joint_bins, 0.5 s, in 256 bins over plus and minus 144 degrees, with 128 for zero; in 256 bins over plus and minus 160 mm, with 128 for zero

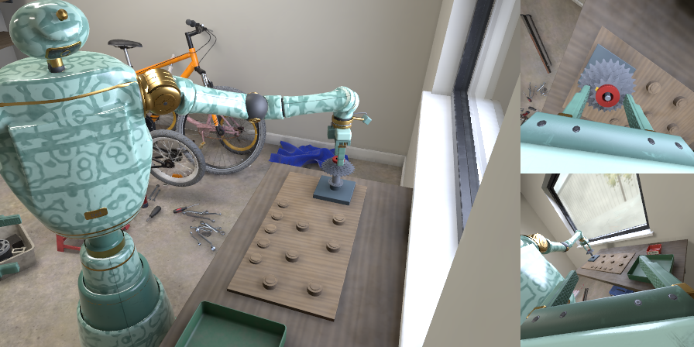R joints 23 48 -13 114 -73 73 -69, 401 -153 352, 7 99 -7, 98 -9 -19, 110. L joints -12 65 56 48 89 -121 -136, 155 797 161, 3 1 -100, 89 -45 3, 61. Torso joints 436. Base. Camera 1153 25 919, -75 35 -56, 43 90 0

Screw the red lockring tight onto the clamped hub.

128 128 128 128 128 128 128 255 127 127 129 130 127 128 153 110 128 128 128 128
